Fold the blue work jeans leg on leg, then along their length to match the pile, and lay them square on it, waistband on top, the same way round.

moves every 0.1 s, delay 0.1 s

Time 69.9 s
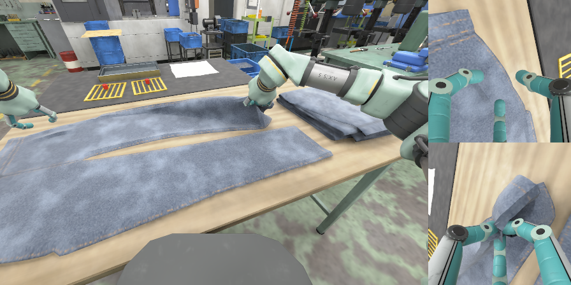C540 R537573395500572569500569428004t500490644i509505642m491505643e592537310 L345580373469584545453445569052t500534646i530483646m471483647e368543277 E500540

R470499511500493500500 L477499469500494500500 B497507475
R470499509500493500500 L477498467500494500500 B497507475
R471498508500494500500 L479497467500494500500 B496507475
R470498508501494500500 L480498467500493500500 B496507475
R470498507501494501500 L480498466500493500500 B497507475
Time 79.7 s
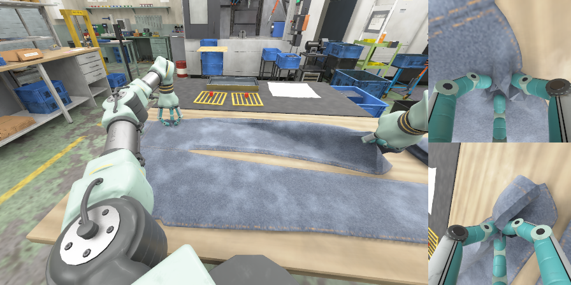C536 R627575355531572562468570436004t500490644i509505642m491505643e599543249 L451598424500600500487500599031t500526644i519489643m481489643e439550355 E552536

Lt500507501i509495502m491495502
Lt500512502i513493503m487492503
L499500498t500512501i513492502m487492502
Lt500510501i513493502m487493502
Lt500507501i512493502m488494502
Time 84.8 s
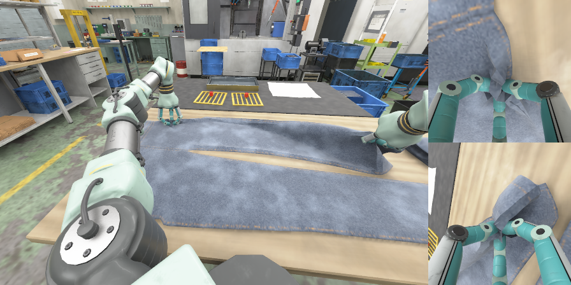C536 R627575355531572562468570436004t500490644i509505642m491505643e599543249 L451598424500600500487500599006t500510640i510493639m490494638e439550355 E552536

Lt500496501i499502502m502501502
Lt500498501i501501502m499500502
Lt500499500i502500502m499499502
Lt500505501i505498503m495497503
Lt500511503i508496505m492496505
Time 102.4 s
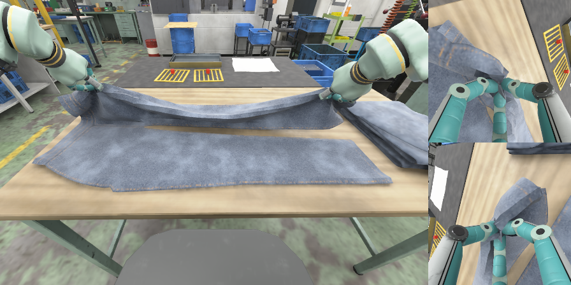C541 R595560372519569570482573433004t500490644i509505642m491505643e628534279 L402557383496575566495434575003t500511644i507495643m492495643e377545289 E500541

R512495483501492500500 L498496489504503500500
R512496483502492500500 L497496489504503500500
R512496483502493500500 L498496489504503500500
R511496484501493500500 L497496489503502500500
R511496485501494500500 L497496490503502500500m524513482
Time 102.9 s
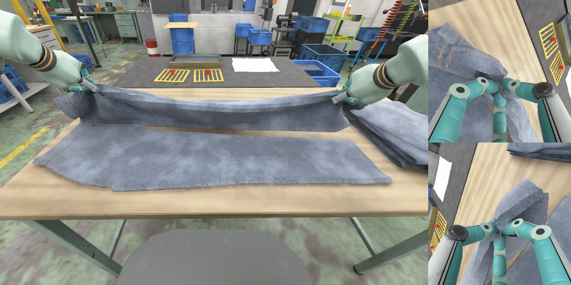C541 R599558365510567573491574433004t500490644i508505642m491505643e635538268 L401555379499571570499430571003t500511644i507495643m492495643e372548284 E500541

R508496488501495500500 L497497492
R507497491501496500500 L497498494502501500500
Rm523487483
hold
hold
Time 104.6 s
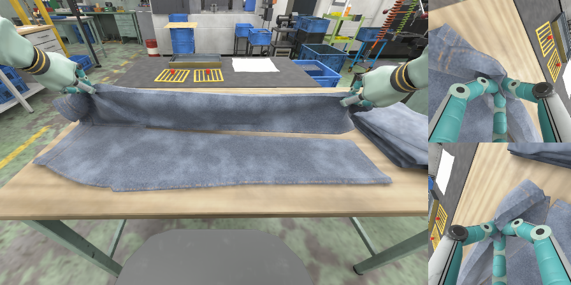C541 R601558362506567574494574433004t500490644i508505642m491505643e638540264 L401555376500569572500428569003t500511644i507495643m491495643e370549281 E500541

R502504491501500500500 L498502486
R502506489 L499503482501500500500
R502509486501499500500 L499506478
R502511484 L498507475502500500500
R502513482500499500500 L498509474
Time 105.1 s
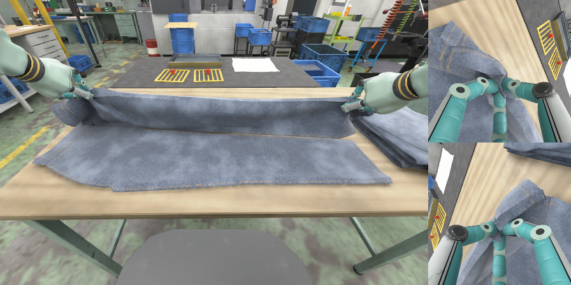C541 R602561357505566575495575434004t500490644i508505642m491505643e640542259 L401557369501568573500427568003t500511644i507495643m492495643e366551275 E500541

R502514481501499500500 L498511474502499500500
R502514480501499500500 L499512474
R502515479 L499513474502499500500
R502516478 L499515474
R502517477501500500500 L498518474502500500500
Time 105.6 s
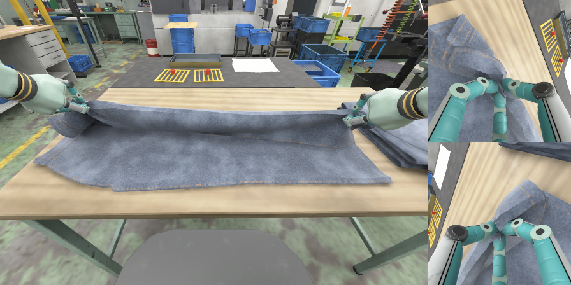C541 R602567350504565576497576435004t500490644i508505642m491505643e642546252 L401563359500566575500425566003t500511644i507495643m492495643e361553265 E500541

R501518475 L498520474
R502519474 L498521474
R502519474 L499522475501500500500
R502519475 L499523477502500500500
R502519477 L499523479
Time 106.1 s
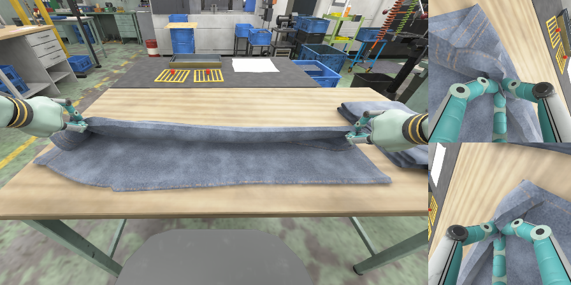C541 R602575341504565576497576436004t500490644i508505642m491505643e644549244 L401571350500565576500424565003t500511644i507495643m492495643e358555256 E500541

R501518478 L499523481
R501518479 L499523483
R501517480501500500500 L499522484
R502517482 L498520486
R502514485 L498518488
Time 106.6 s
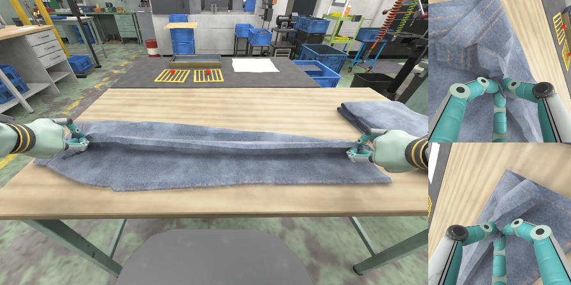C541 R602583332504564577497577436004t500490644i508505642m491505643e645553234 L401582343501564577500423564003t500511644i507495643m492496643e355555245 E500541

R502512487 L499515491
R501509490 L499512493
R501507493 L499508495
R501504495 L498506496
R502502497
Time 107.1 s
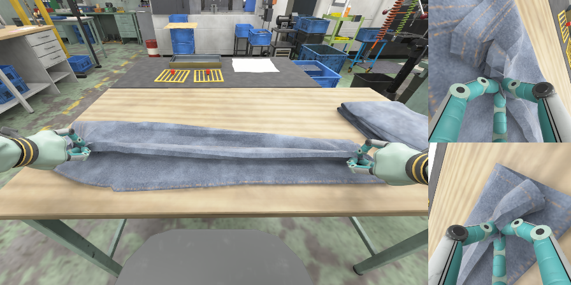C541 R602587328504564577497577436004t500490644i508505642m491505643e646554230 L401587340501564577500423564003t500511644i507495643m492496643e355554242 E500541

hold
L499500499
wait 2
L499499498
L499499497
R501500498 L499500494
L500500493
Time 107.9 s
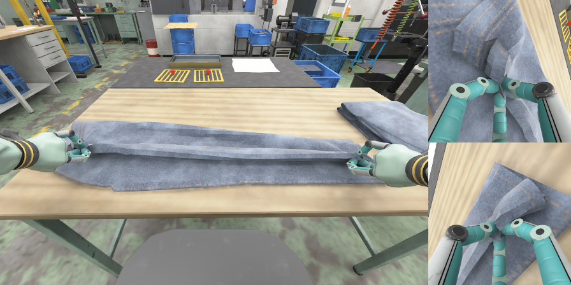C541 R602587328503564577497577436004t500490644i508505642m491505643e646554230 L401587340501564577500423564003t500511644i507495643m492496643e355554241 E500541

L500500491
R500500498 L500500491
R500501498 L500500492
Ri479488484m522487483 L500500494m523513483
Rt500509494i489494492m512493491 Lt500491493i489507491m513507491
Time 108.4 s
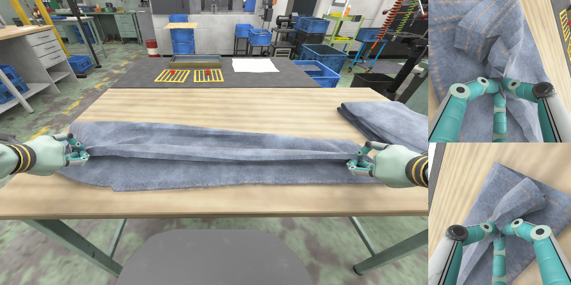C541 R601588328504564577497577436004t500490644i508505642m491505643e646554230 L401588337501564577500423564003t500511644i507495643m492496643e354553239 E500541

R501499498t500487501i510506502m492505501 L499499497t500512500i510495501m491495501
Rt500476502i524514504m476514504 Lt500524502i526486504m476485504
Rt500472502i528516504m473516504 Lt500528503i529483504m473483504
Rt500480502i520511503m480512503 Lt500519502i521488503m480488503
Ri509505501m492505501 Lt500508500i509495500
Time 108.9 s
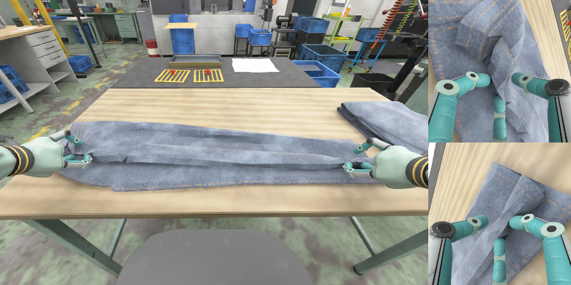C541 R602588328504564577497577436054t500465646i530517646m470517646e646554229 L401588336500564577500423564054t500537647i530483646m470483646e354553238 E500541

Rt500498500m498501500 Lt500501500i502499500m498499500
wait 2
R500498499 L500498498
hold
L500498498
R500498498 L500498498
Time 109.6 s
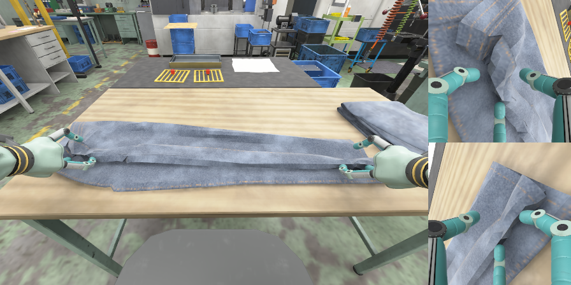C541 R602588328504564577497577436064t500460646i535520647m465520647e646554230 L401588336500564577500423564064t500540647i535480646m465480647e354553238 E500541

hold
R500498498 L500498498
R500498498
L500497498
R500498498
hold
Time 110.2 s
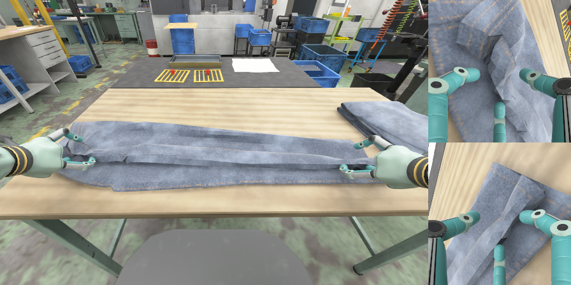C541 R602587327504564577497577436064t500460646i535520647m465520647e646554229 L401587336500564577500423564064t500540647i535480646m465480647e354552238 E500541

L500498498
R500498499
R500497499 L500498498
R500497498
L500498498
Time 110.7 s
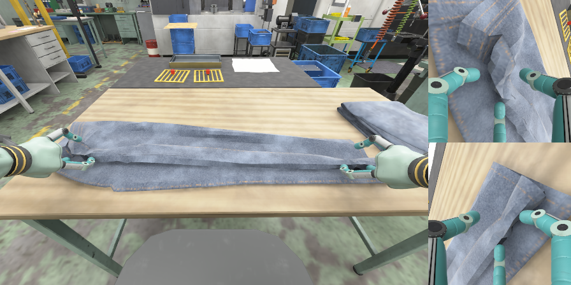C541 R602587327504564577497577436064t500460646i535520647m465520647e646554229 L401587335500564577500423564064t500540647i535480646m465480647e354552237 E500541

hold
L500497498
R500498499
R500498498
hold
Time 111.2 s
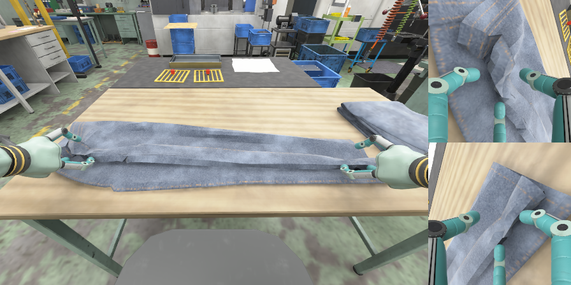C541 R602587327504564577497577436064t500460646i535520647m465520647e646554229 L401586335500564577500423564064t500540647i535480646m465480647e354552237 E500541

hold
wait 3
R499499500 L499499499
R498499500
hold
hold
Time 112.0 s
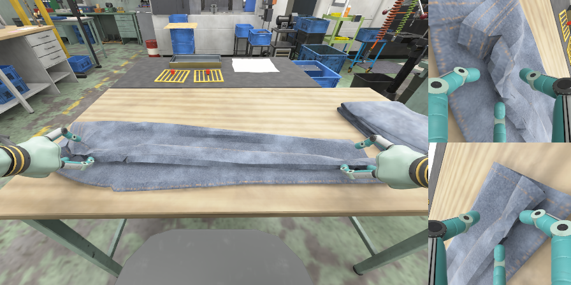C541 R601587327504564577497577436064t500460646i535520647m465520647e646554229 L401586335500564577500423564064t500540647i535480646m465480647e354552237 E500541

hold
hold
R500495499e500498502 L500495499e500497502
R500488499e500491502 L500488499e500491502
R500479499e500483502 L500480499e500483502
R500471499e500476503 L500472499e500478502
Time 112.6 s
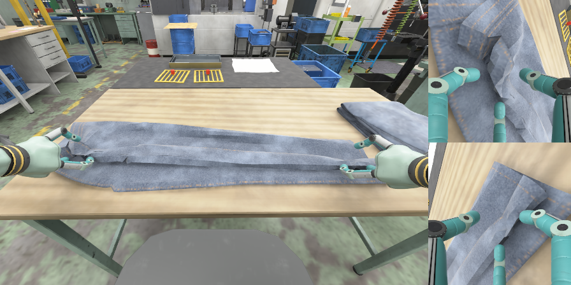C541 R601586327504564577497577436064t500460646i535520647m465520647e646553229 L401586335500564577500423564064t500540647i535480646m465480647e354551237 E500541

R500469499500500500500e500474503 L500469499e500475502
R500471499e500474502 L500470499e500475502
R500473499e500475502 L500473499e500475502
R500474499e500475502 L500474499e500475502
R500473499e500474502 L500474499e500475502
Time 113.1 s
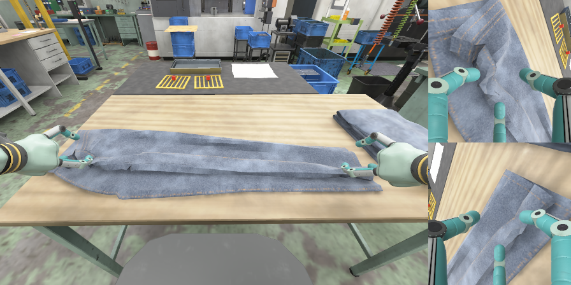C541 R601585327504564577497577436064t500460646i535520647m465520647e646553230 L401585335500564577500423564064t500540647i535480646m465480647e354551237 E500541

R500474499e500474501 L500474499e500475502
R500474499e500474501 L500473499e500475502
R500474499e500475501 L500474499e500475502
R501474499e500474501 L500474499e500475502
R501476499e500475501 L500476499e500475502
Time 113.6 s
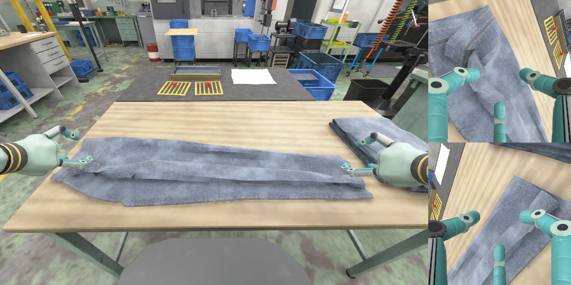C541 R601585327504564577497577436064t500460646i535520647m465520647e646553229 L401585335500564577500423564064t500540647i535480646m465480647e354551237 E500541

R500481499e500476501 L500481499e500476501
R500488499 L500488499
hold
hold
hold
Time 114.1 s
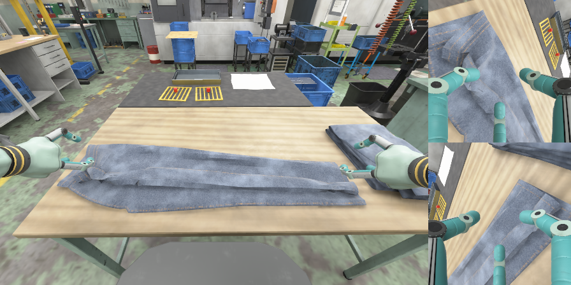C541 R601587327504564577497577436064t500460646i535520647m465520647e646554229 L401587335500564577500423564064t500540647i535480646m465480647e354552237 E500541

hold
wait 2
R498498500t500491500i507504500m493504500 L501499500500500501500t500508500i507496500m493496500
R496499500499499500500t500483500i514508500m485508500 L502499500499501501500t500517500i515491500m485492500
R492499501497498499500t500476500i520512500m479512500 L504499501498503501500t500524500i521488500m479488500
R488500502496496499500t500476500i523513500m477513500 L506499502496504501500t500526500i523486500m477486500
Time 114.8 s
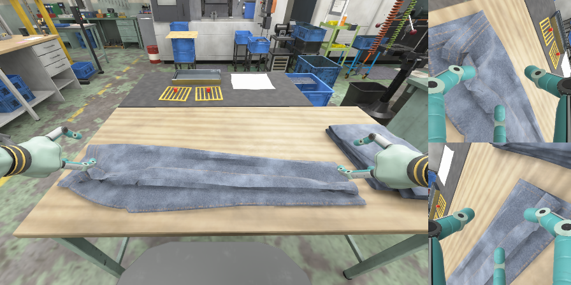C541 R600587327504565576497576435086t500448647i544525647m456525647e646554230 L401586335500565576501424565086t500552647i544475647m456475647e354552238 E500541

R483500504494495499500t500482500i519511499m482511499 L509500504494506502500t500519500i518489500m481489500
R479500505493493499500t500489500 L511501506493507502500t500511499
R474501506491492498500t500493499 L514502507491509503500t500505499
R470502507490490498500t500496500m498501500 L516502508490510503500
R466503508488489497500t500498500 L518503508488512504500t500501500
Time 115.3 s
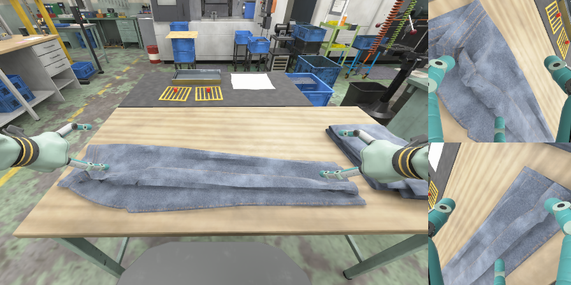C541 R591588329498573568506568427136t500423646i566538646m435538646e645551242 L406588338506573568511431572136t500576646i565462647m434462647e355555246 E500541

R463504509487487497500t500501500 L520504509487514504500
R461505510485486497500t500501500 L521505510485515504500
R460506510484485497500 L522506511484516504500
R460507509484485497500e478483553 L522507511484517505500
R461507509484485497500e476484551 L522507510484517505500
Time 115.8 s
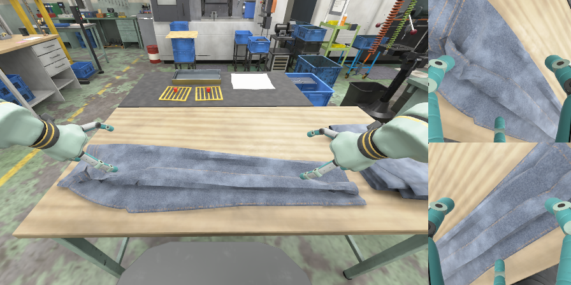C541 R575591333489586550524551418136t500424647i566538646m434538647e639546263 L415591341514586549531449580136t500576646i565462647m434462647e360558263 E500541

R464508509484485497500 L521508509484517505500
R465508508483484497500 L519508509484517505500
R467509507483484497500 L518509508484517505500
R469510507484484497500 L517510508484517505500
R472511507484485497500 L516510507484516505500
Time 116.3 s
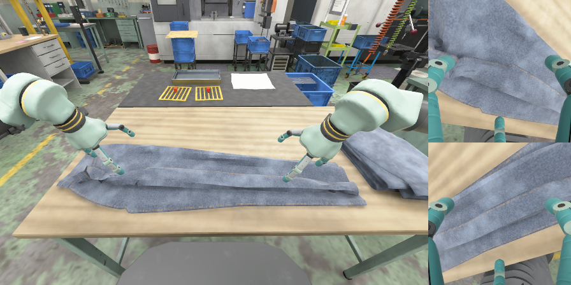C541 R560595336485596525545529416136t500424647i566538646m434538647e628541282 L423596345516596524554471579136t500576646i565462647m434462647e369557279 E500541

R474511506484485497500 L515511507484516505500
R476511506484485497500 L514511506484517505500
R478511505484485497500 L513512506484517505500
R481512505484484496500 L511512505484517505500
R484513504484484496500 L509512504485517506500
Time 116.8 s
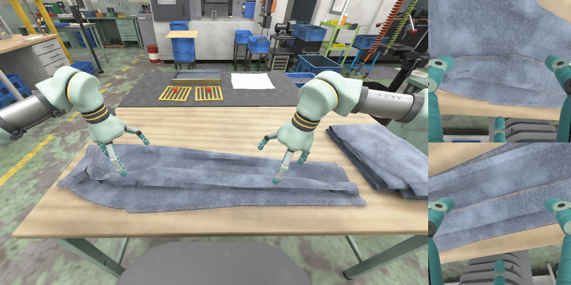C541 R551601338487599499564507423136t500424647i566538646m434538647e615539296 L428601347512599497573493568136t500576646i565462647m434462647e379554293 E500541

R487513503484485497500 L508512504485517506500
R489513502484485497500 L507513503484516505500
R492513502484485497500 L505513502484516505500
R495514502486486497500 L504513501486514505500
R497515500490491498500 L502514500491510503500
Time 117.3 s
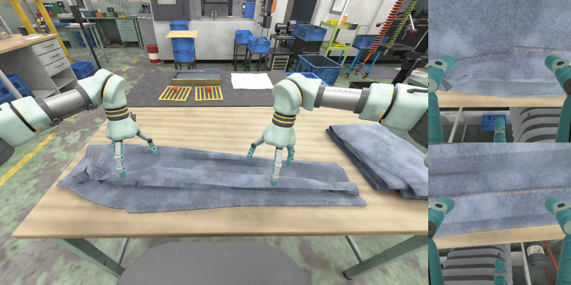C541 R546607339495596474579488440136t500424647i566538646m434538647e601540306 L430607347501596473587512548136t500576646i565462647m434462647e392550303 E500541

R499515499 L501515499
R500516498 L500515498
R501516498 L500516498
R501515498 L500515498
R500514498 L501514499
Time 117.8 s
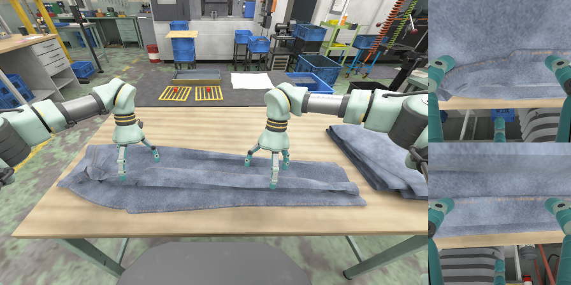C541 R546614339496595469581485443136t500424647i566538646m434538647e598544308 L430614347499595470589515543136t500576646i565462647m434462647e394553305 E500541

R500513498 L501513498
R500511498 L501511498
R500509498 L500509498
R500506498 L500506498
R500504498 L500504498
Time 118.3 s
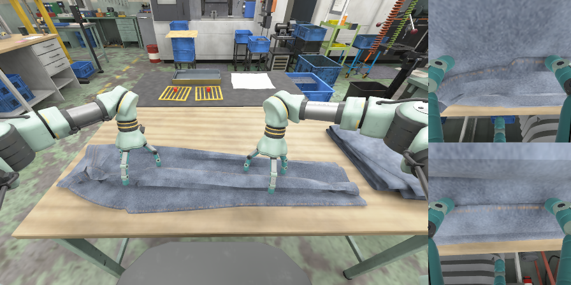C541 R546619338496595469581485443136t500424647i566538646m434538647e598547309 L431619347499595470589515544136t500576646i565462647m434462647e394556305 E500541

R501502499 L500502499
R501501499
hold
hold
hold
R500499497 L501499497
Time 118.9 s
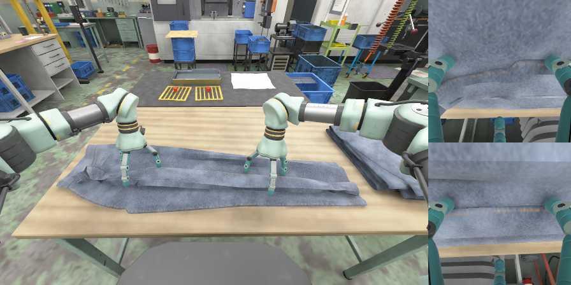C541 R546620338496595469581485443136t500424647i566538646m434538647e598547309 L430620347499595470589515544136t500576646i565462647m434462647e394557305 E500541

R500499496 L501499494
R500499492 L500499490
R500499489 L500499486
R500499486 L500499482
R500499484 L500499480
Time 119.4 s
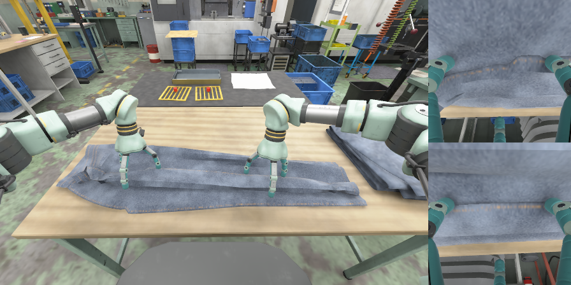C541 R546620335496595469581485443136t500424647i566538646m434538647e600547308 L431620343498595470589515543136t500576646i565462647m434462647e391557303 E500541

R500499483 L500499478
R500499482 L500499478
R500499482 L500499477
R500499482 L500498477
R500498482 L500498477
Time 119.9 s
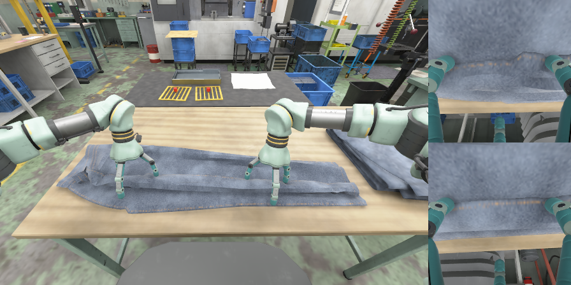C541 R546620329497595469581485443136t500424647i566538646m434538647e603548306 L430620335498595470589515544136t500576646i566462647m434462647e386558299 E500541

R500498482 L500498478
R500498483 L500498480
R499498485 L500498482
R500498489 L500498486
R500498492 L500498490
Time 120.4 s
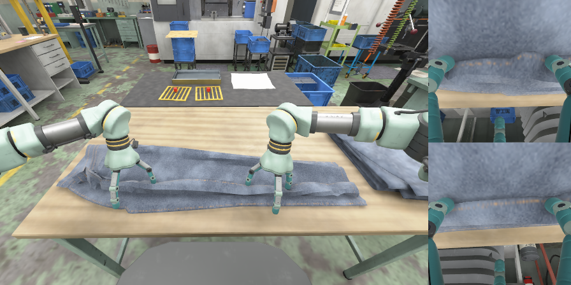C541 R546619323496595469581485443136t500424647i566538646m434538647e606548304 L430620327498595470589515543136t500576646i566462647m434462647e382559295 E500541

L500498494
hold
hold
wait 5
R500499498 L500499497
R500499496 L500499495
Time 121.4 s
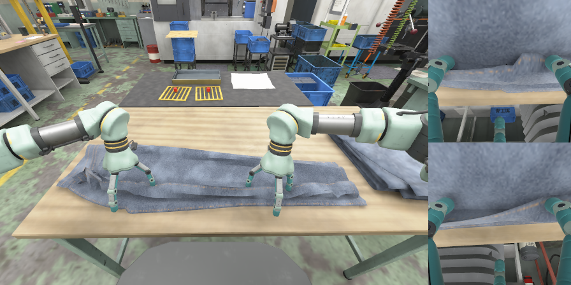C541 R546619322496595469581485443136t500424647i566538646m434538647e607548304 L430620326499595470589515544136t500576646i566462647m434462647e381559294 E500541

R500499493 L500499491
R501498490 L500498488
R501498488 L500498484
R501497487 L500498481
R500497486 L500498480
